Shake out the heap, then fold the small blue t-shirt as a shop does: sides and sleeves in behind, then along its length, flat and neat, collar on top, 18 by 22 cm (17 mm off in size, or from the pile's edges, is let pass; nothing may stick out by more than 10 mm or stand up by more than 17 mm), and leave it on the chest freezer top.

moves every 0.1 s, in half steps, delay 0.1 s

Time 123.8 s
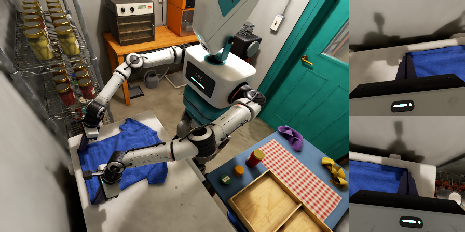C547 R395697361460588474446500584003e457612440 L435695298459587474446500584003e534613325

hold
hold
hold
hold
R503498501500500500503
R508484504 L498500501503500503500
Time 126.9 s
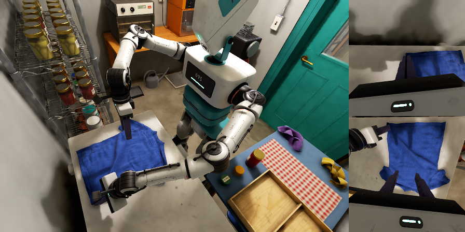C547 R460652357503598482454518587059e462580444 L435695298441581497449466579002e545618315

R522518483499508498497
R535528472497512499500
R545536463495514497500
R549540461495514497500
R549540461495516497500
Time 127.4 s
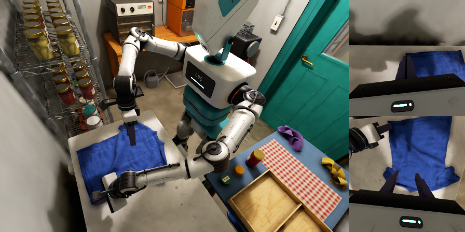C547 R467658351503598480462520590059e464582440 L435695298441581497449466579002e545618315

R549538461494516495495
R549538461494516495493
R547538462495516497500e523508466
R546538460495516497497e526508462
R548538460495516497500e528512462
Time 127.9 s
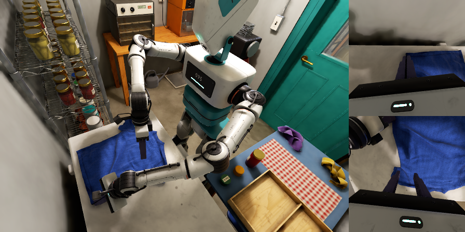C547 R480668341503597475477525594049e469586430 L435695298441581497449466579002e545618315

R549540461495516497500
R549538461494514495500
R545536463494514495496
R536530470495512497500
R527522479496510499500
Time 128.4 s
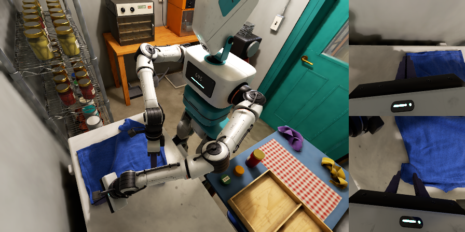C547 R494679331502596471491529595042e477591420 L435695298441581497449466579002e545618315

R515510489
hold
R500500500
hold
hold
R500502500498498501500 L500500500505500503500
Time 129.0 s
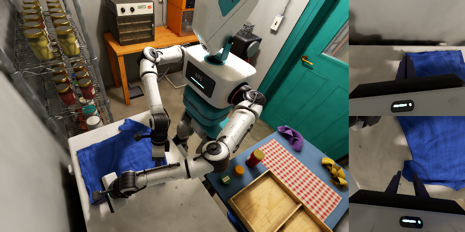C547 R497682328501595469496531595042e480592417 L435695298441581497449466579002e545618315

R501506497494498502497 L500500500508500504500
R502514493490498503500 L502500499511500507500
R505520488489498504500 L500498500513500508500
R509528481490498503500e498526494 L500498500513500508500
R509534474494498502500e498550488 L499500498508500506500
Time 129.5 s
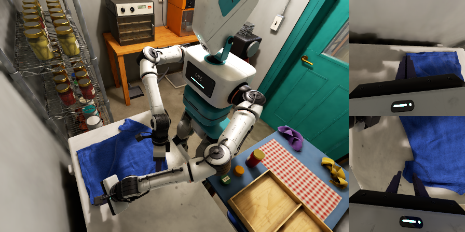C547 R498685326500593463494537593039e479592417 L435695298437578503451458576002e547621314

R504538473e503558484 L499500498505500503500
R502540479e510548484 L501500502503500501500
R501534485e509536489
R501524489e506530492
hold
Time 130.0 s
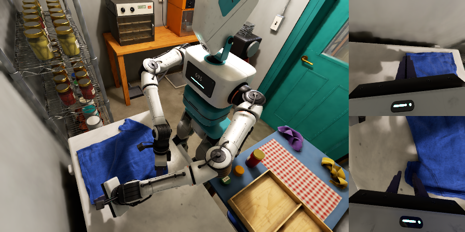C547 R499695320500592461492539592039e480605414 L435695298435576506452453574002e549623313

R499504498500500500492
R500504500
R500506500500500500485
hold
R500502500500500500492
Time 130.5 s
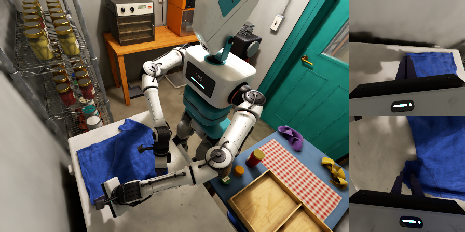C547 R499696320500592461492539592023e481607414 L435695298435576506452453574002e549623313

R500504500
R500504500500500500492
R500506500500500500492
R500506500500500500495
hold
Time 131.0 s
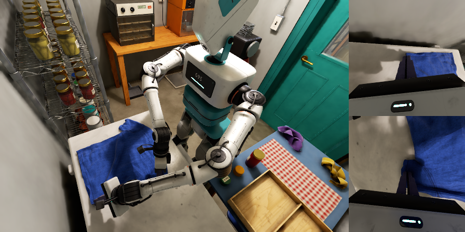C547 R499697320500592461492539592005e481608413 L435695298435576506452453574002e549623313

hold
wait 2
R500490506498498501510
R500476513497492499511
R498460520497486499500
R500454525498478501511
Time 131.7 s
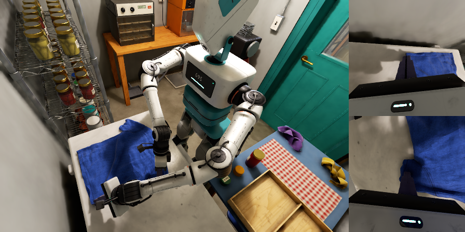C547 R499695321501592460490540591008e479606415 L435695298435576506453453574002e549623313

R503462524497472505500
R508476518496470508506
R507484515497468509500
R506486513497468509505
R506488511497468511500
